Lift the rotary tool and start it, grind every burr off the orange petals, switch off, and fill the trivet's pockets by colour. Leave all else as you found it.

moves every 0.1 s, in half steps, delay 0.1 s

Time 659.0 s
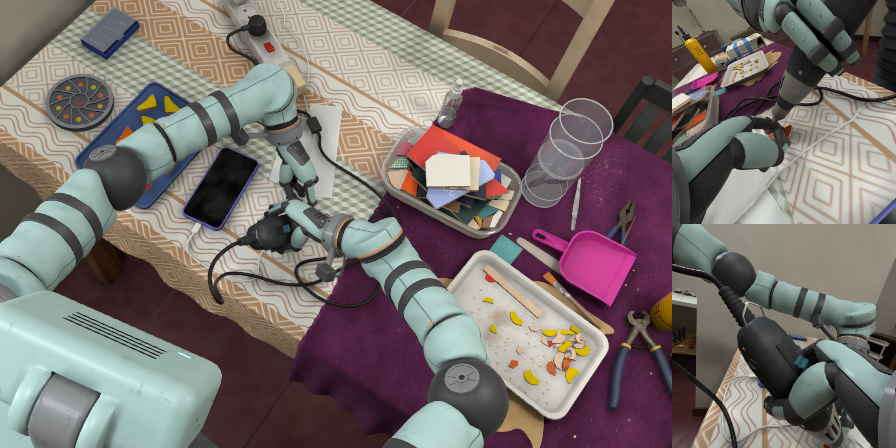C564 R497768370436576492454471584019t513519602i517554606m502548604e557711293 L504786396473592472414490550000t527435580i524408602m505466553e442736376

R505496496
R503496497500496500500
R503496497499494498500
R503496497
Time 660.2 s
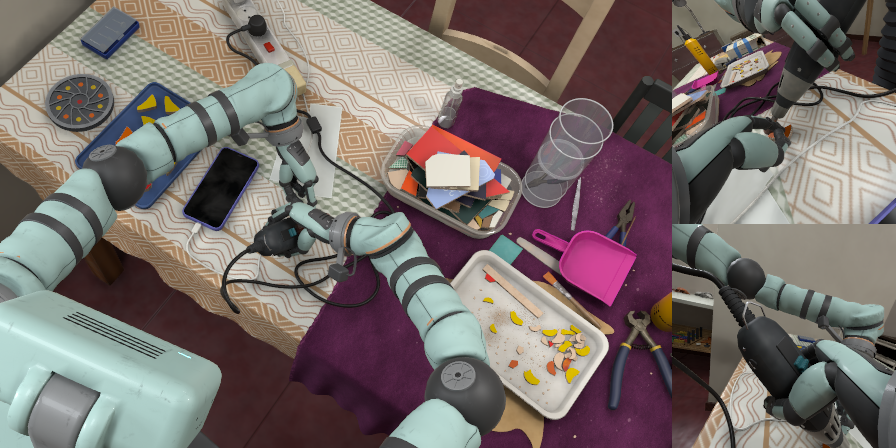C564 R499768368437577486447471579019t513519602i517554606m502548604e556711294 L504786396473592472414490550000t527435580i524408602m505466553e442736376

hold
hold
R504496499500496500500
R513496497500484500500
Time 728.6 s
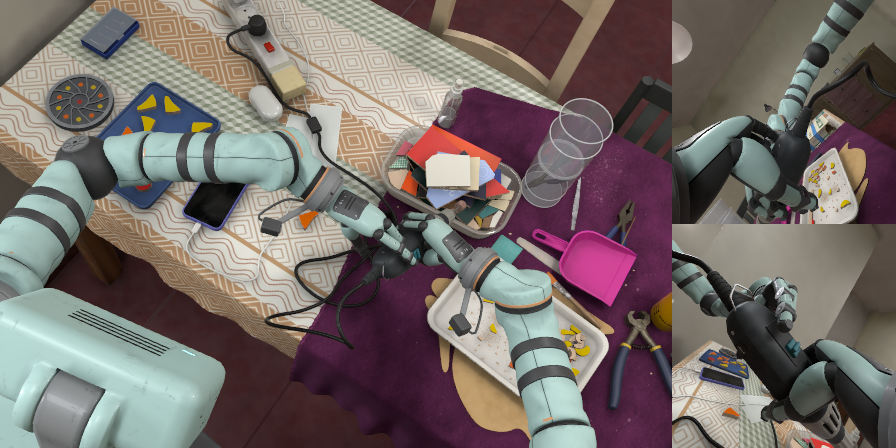C564 R546747360439572533462437568018t509511606i516545602m504538596e578711261 L539737349551581472429559540050t513503605i513419605m505463562e432735379

hold
hold
hold
hold
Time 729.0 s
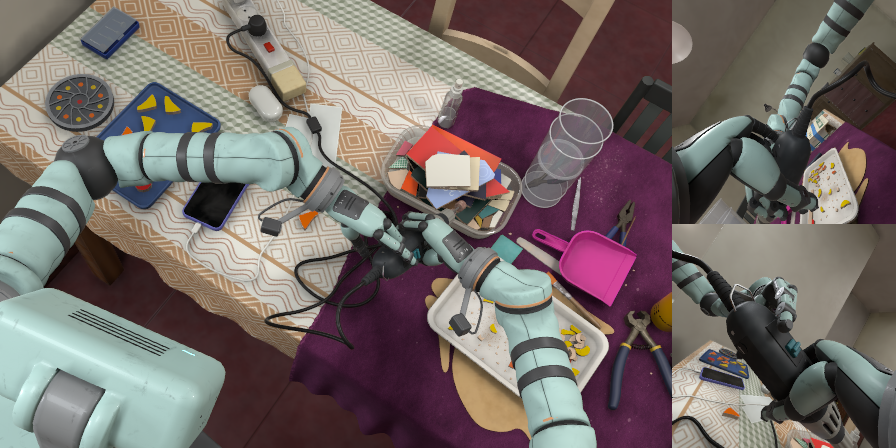C564 R546747360439572533462437568018t509511606i516545602m504538596e578711261 L539737349551581472429559540050t513503605i513419605m505463562e432735379

hold
hold
hold
hold
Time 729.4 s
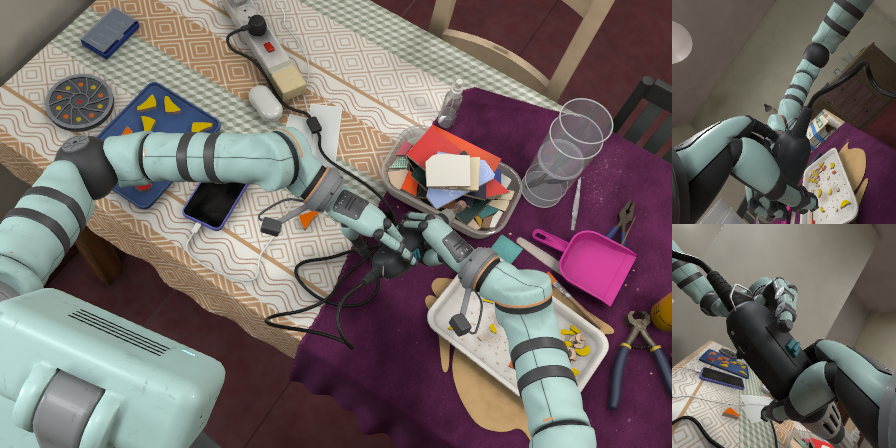C564 R546747360439572533462437568018t509511606i516545602m504538596e578711261 L539737349551581472429559540050t513503605i513419605m505463562e432735379

hold
hold
hold
hold
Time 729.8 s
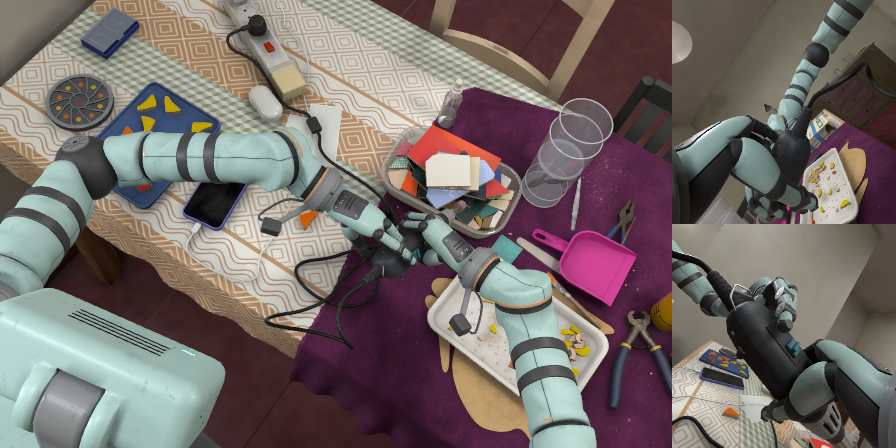C564 R546747360439572533462437568018t509511606i516545602m504538596e578711261 L539737349551581472429559540050t513503605i513419605m505463562e432735379

hold
hold
hold
hold
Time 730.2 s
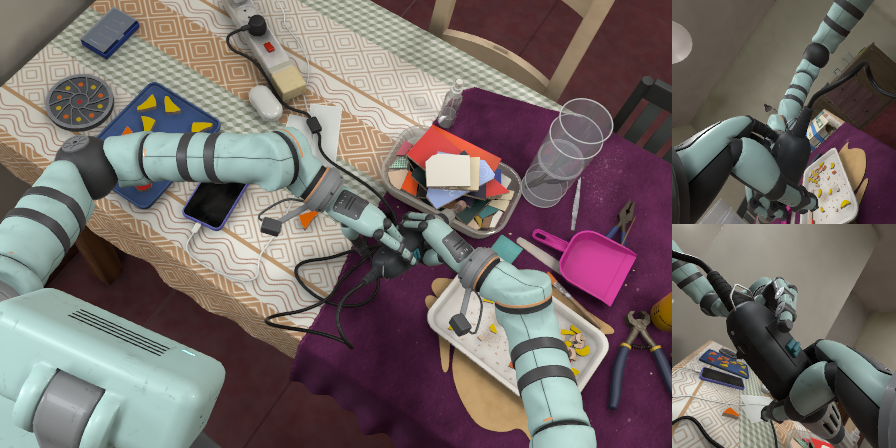C564 R546747360439572533462437568018t509511606i516545602m504538596e578711261 L539737349551581472429559540050t513503605i513419605m505463562e432735379

hold
hold
hold
hold
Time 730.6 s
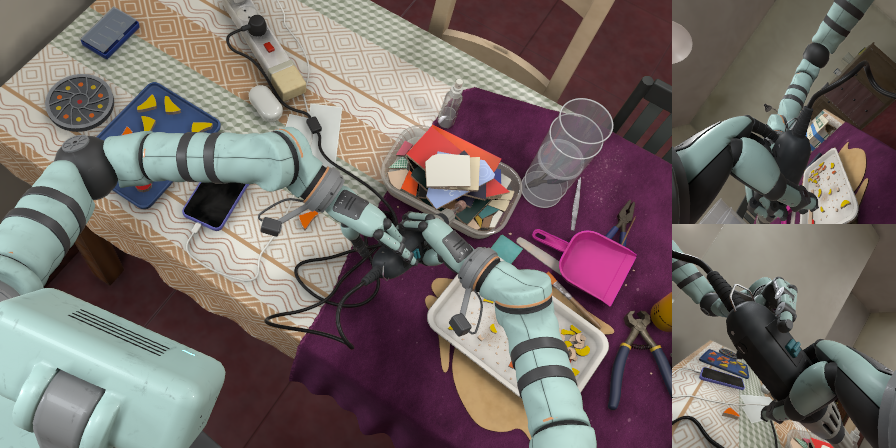C564 R546747360439572533462437568018t509511606i516545602m504538596e578711261 L539737349551581472429559540050t513503605i513419605m505463562e432735379

L493488501
L487478503
L478466508
L472460510
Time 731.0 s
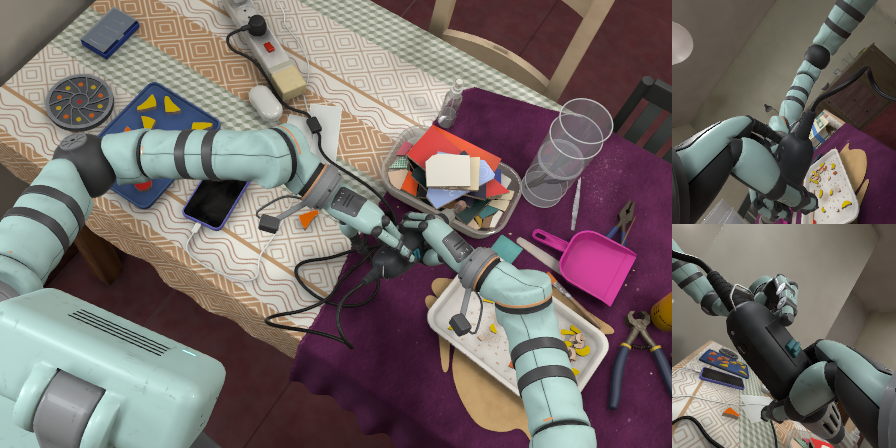C564 R546747360439572533462437568018t509511606i516545602m504538596e578711261 L538735350551581471429559540050t513503605i513419605m505463562e431734380

L475464508
L484474506
L491484502
hold
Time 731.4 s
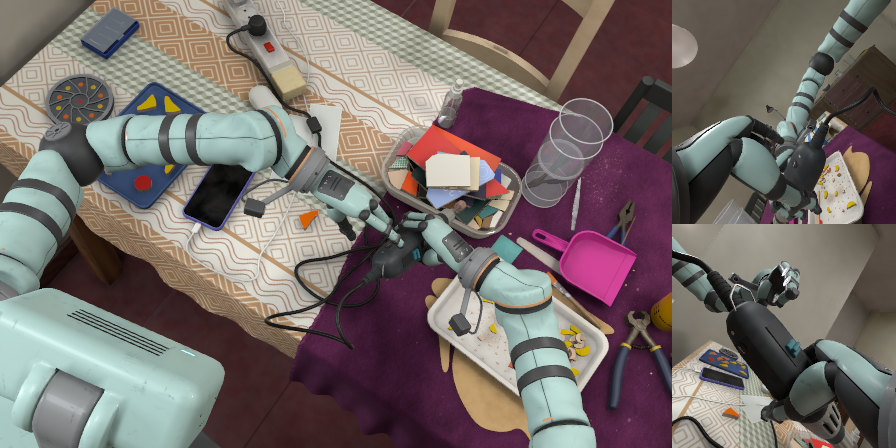C564 R546746360439572533462437568018t509511606i516545602m504538596e578711261 L534728352551581472429559540050t513503605i513419605m505463562e427730382

hold
hold
L484494509t499495500i500505500
L467492523t499489500i500511500
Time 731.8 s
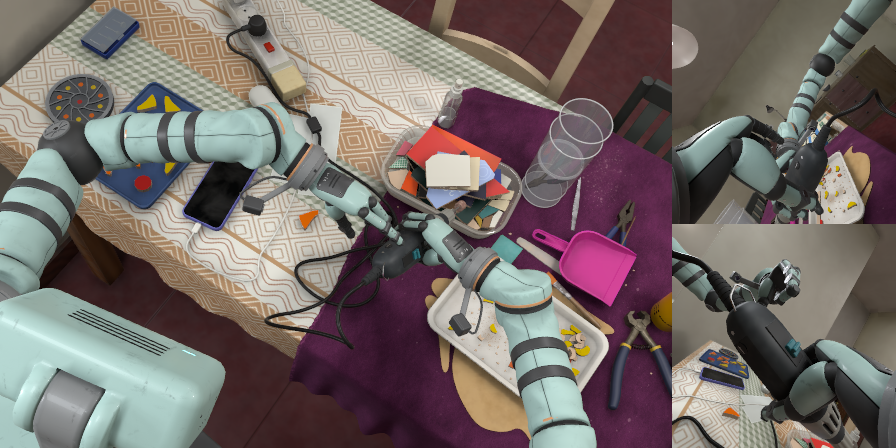C564 R546747360439572533462437568018t509511606i516545602m504538596e578711261 L533728353551581472429559540049t513503605i513419605m505463562e426730382

R497494497 L447490540500498500500t500489500i500511500
L432490553500494503500t500490500i500511500
L435502553499484511500t500491500i500511500e431478506
L448518547499474517500t500491500i500505500e436468505
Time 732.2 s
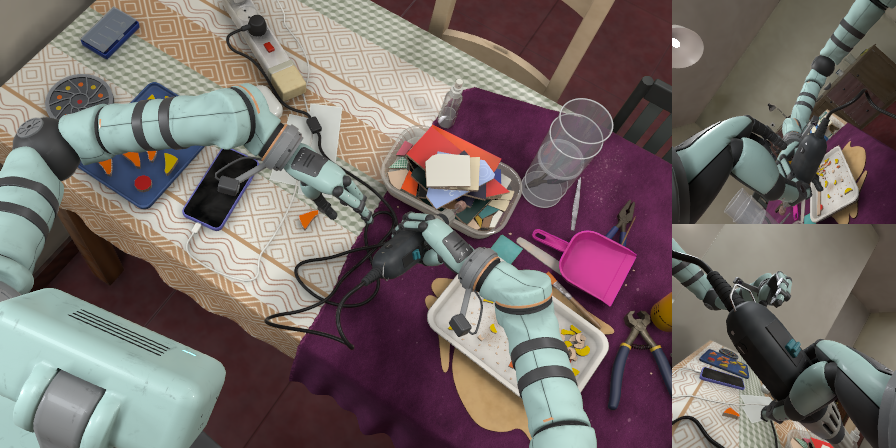C564 R546747360439572533462437568018t509511606i516545602m504538596e578711261 L523726361551581473428558538032t513492605i513431606m505463562e417729383

L458528541498464520500t500496500i500502500
L463532540498458523500t501494499i501511498m500500499
L464534538497458524500t500499500i500503500m499500500
L466534537497458524500t500494499i500506499
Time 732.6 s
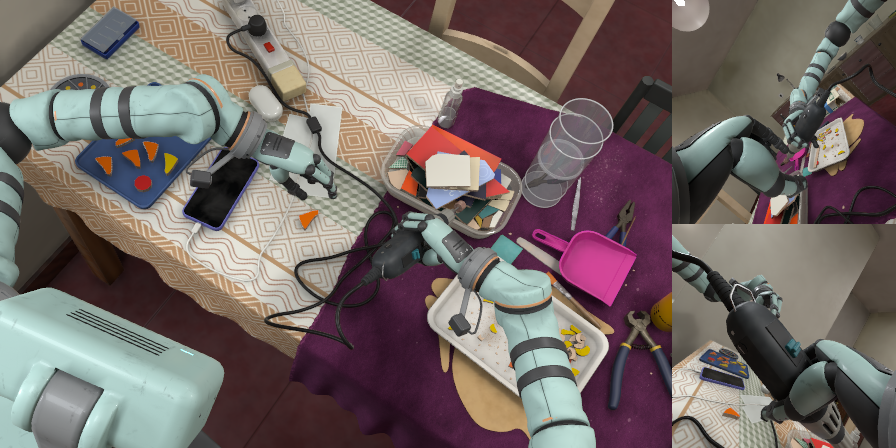C564 R546747360439572533462437568018t509511606i516545602m504538596e578711261 L513733372544588484413547516020t513484605i513439605m505463562e403721384

L467534538498458525500t500499500i500497500m500500501
L467534538498458525500i500497500
L466534537498456525500
L464534538499456524500
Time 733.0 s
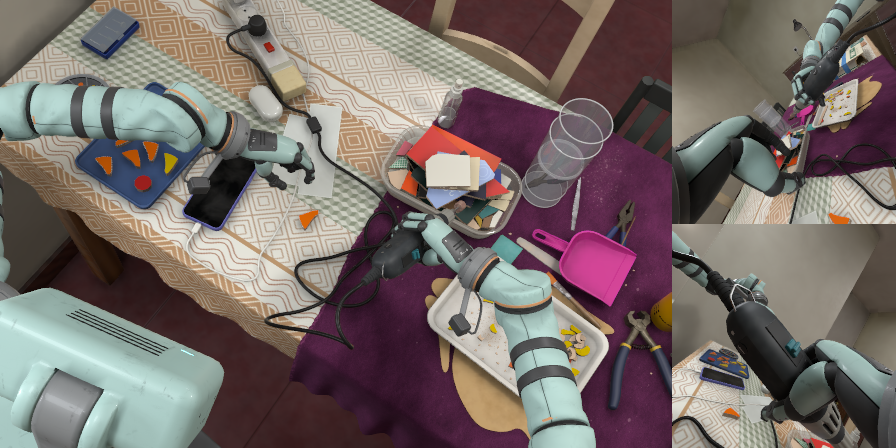C564 R545747360439572533462437568018t509511606i516545602m504538596e578711261 L505743382529596495406528482017t513481604i513440605m505463562e396713383

L466534540498458523500
L467534538497458524500
L467534538498458525500
L470532536498460523500
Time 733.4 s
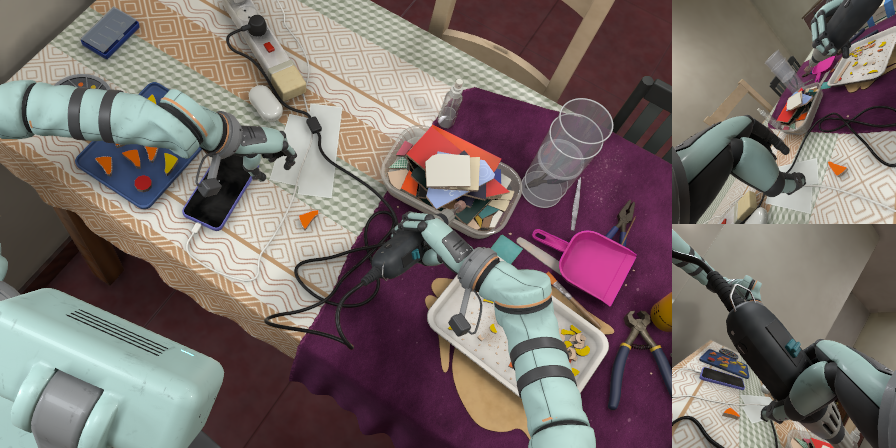C564 R545747360439573533462437568018t509511606i516545602m504538596e578711261 L497751391512599499413510452018t513481604i513439605m505463563e397711383

L476524528499468517500
L483514517500478513500
L492504506501490507500
L497500500
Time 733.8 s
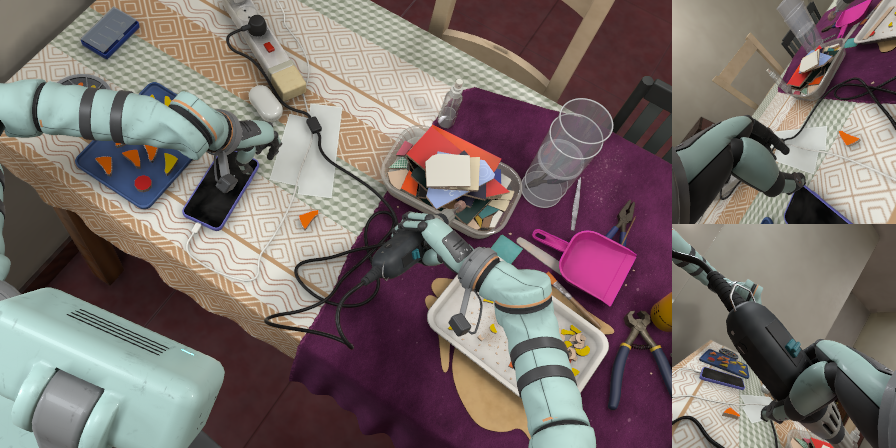C564 R545747360439573533462437568018t509511606i516545602m504538596e578711261 L492757397500600500424500435018t513481604i513439605m505463563e399711384

hold
hold
R491496489493500501500
R479498478488498502500
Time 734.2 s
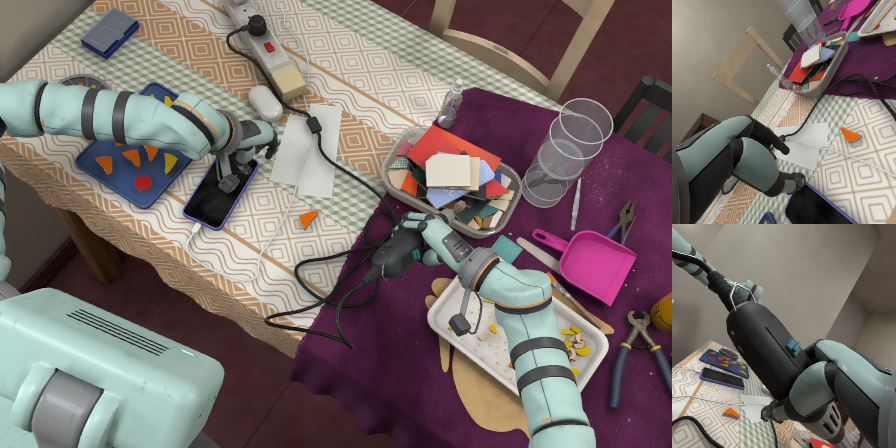C564 R545747360439573532462438569018t509511606i516545602m504538596e579710261 L492757397500600500424500435018t513481604i513439605m505463563e399711384

R466500463479496502500
R454504452470494502500
R446504446466494503500
R442506444464492504500
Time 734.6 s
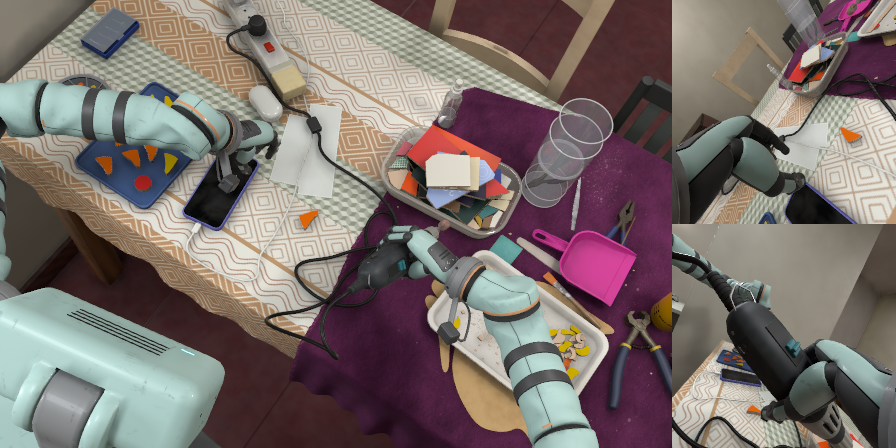C564 R537749351437576517461450577018t509511606i516545602m504538596e580704258 L492757397500600500424500435018t513481604i513439605m505463563e399711384

R445506444466492503500
R449506449469494503500
R462504461474494504500
R475500474483496501500
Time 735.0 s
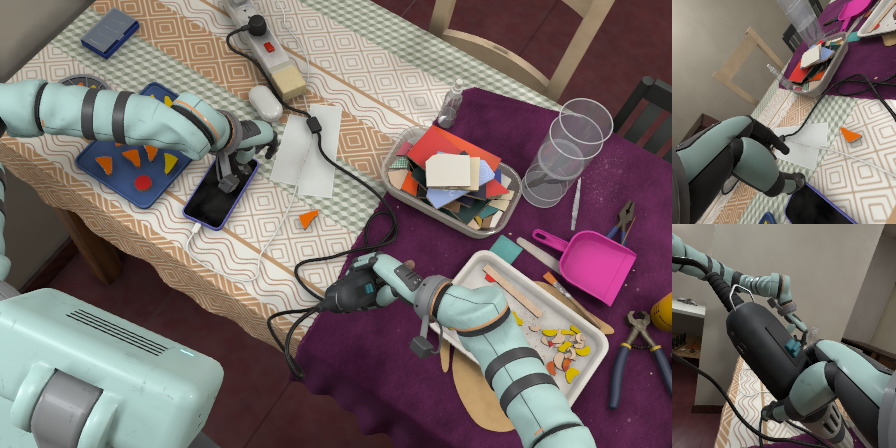C564 R526751341434575498459466585018t509511606i516545602m504538596e579699257 L492757397500600500424500435018t513481604i513439605m505463563e399711384

R488496486492498499500
hold
hold
hold
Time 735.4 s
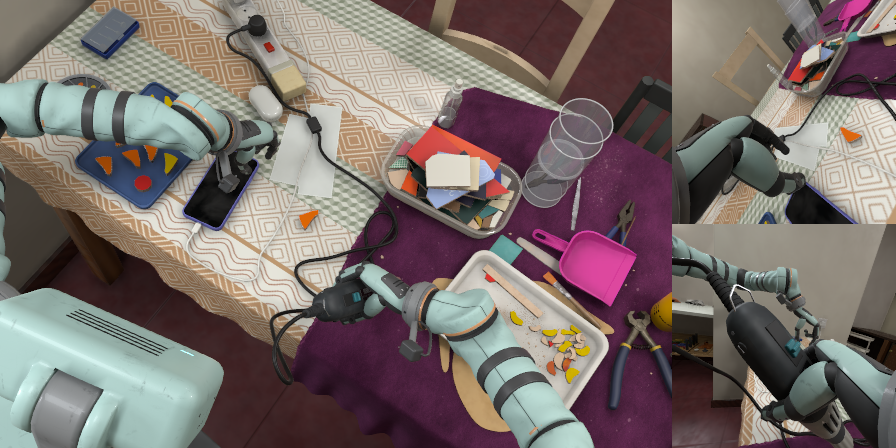C564 R523752337434574491458473587018t509511606i516545602m504538596e579696258 L492757397500600500424500435018t513481604i513439605m505463563e399711384

hold
hold
Lt501500500i500499500
Lt517492500i500492501m500502506
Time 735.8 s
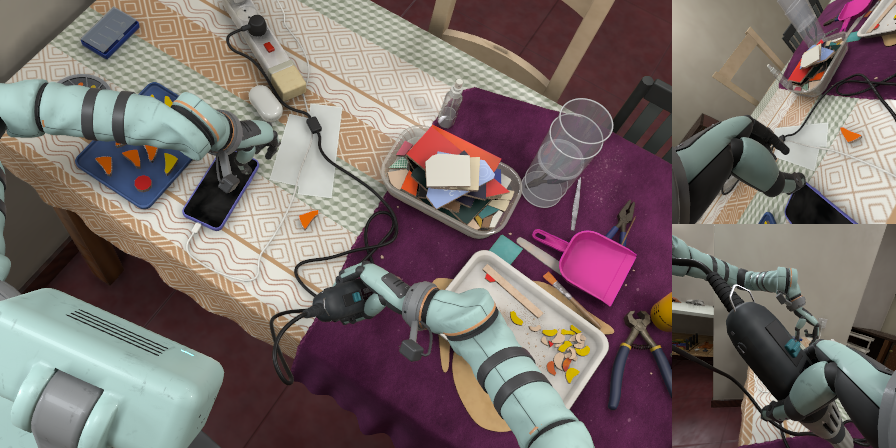C564 R523752338434574491458473586018t509511606i516545602m504538596e579696258 L492757397500600500424500435018t513481604i513439605m505463563e399711384

Lt537475491i501470496m498487531
Lt542458478i506451484m497447542
Lt525448465i507454478m499411516
Lt501453465i508471482
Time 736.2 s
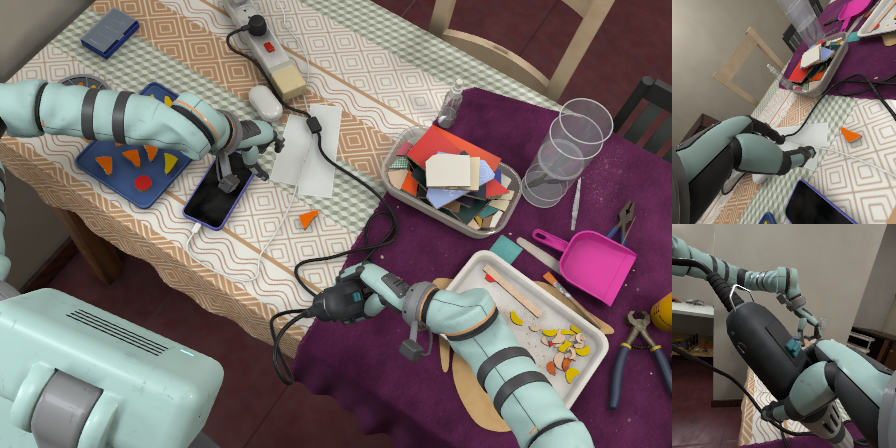C564 R523752338434574491458473586018t509511606i516545602m504538596e579696258 L492757397500600500424500435018t549461598i514410602m503450595e399711384

Lt489470477i505488490
Lt494490492i502498498
Lt496499502i501505504m500506504
Lt494507510i502510509m500551516
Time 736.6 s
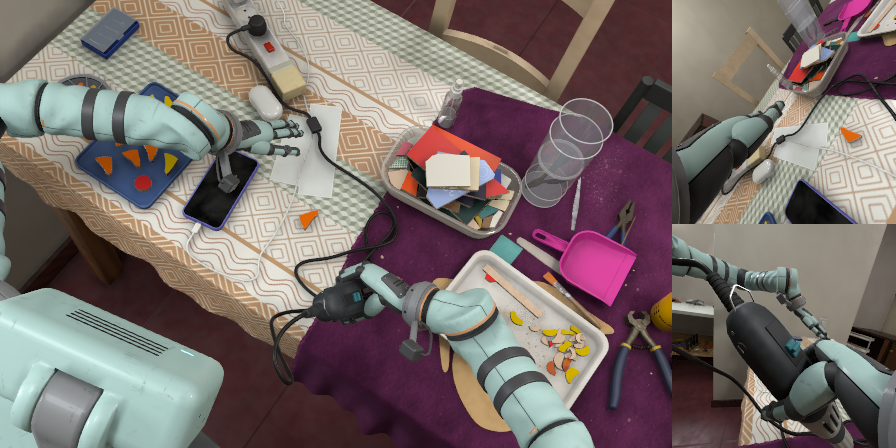C564 R523752338434574491458473586018t509511606i516545602m504538596e579696258 L492757397500600500424500435024t552416564i522383585m504376590e399711384

Lt487512513i502519514m500585492
Lt480514511i502516511m501576457
Lt483511506i501515509
Lt488506501
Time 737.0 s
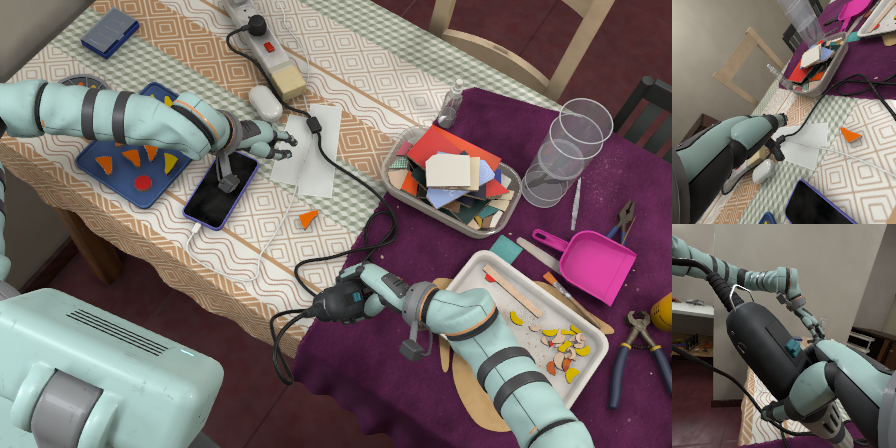C564 R523752338434574491458473586018t509511606i516545602m504538596e579696258 L492757397500600500424500435000t539427577i524399598m504459585e399711384

Lt495504500
Lt499503501m500500495
L499496498500502500500m500499496
L502502499497508500500
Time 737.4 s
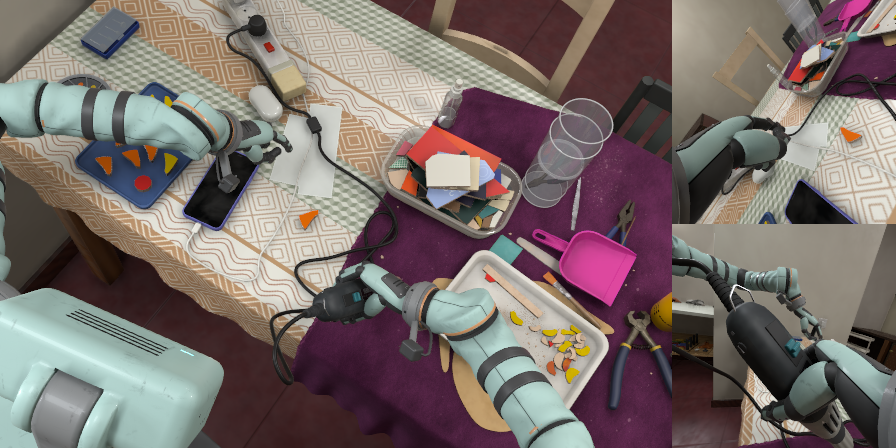C564 R523752338434574491458473586018t509511606i516545602m504538596e579696258 L492757397500600500424500435000t528433579i525407602m505467556e399711384

L503510497493516501500t500501500
L509522498487530503500
L511530501483544504500
L514534501481550503500
